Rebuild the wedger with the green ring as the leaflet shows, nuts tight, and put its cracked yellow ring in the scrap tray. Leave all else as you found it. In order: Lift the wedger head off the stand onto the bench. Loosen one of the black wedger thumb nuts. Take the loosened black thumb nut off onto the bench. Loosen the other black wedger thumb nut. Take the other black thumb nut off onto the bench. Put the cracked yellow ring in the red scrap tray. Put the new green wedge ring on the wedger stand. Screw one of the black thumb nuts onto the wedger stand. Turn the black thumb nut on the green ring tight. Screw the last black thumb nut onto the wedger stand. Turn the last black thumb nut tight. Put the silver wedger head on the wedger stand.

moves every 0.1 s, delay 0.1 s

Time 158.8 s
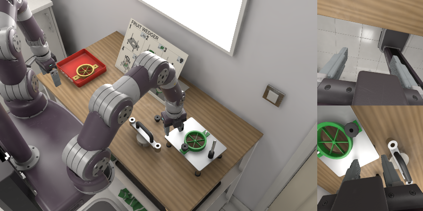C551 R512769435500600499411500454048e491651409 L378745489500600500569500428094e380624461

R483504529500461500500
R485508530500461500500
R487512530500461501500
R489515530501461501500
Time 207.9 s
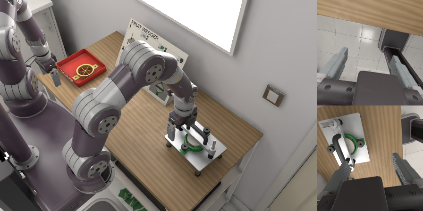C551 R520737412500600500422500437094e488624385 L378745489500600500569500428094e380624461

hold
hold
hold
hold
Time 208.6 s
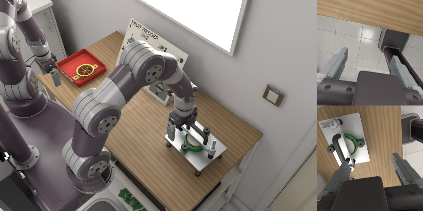C551 R520737412500600500422500437094e488624385 L378745489500600500569500428094e381624461

done
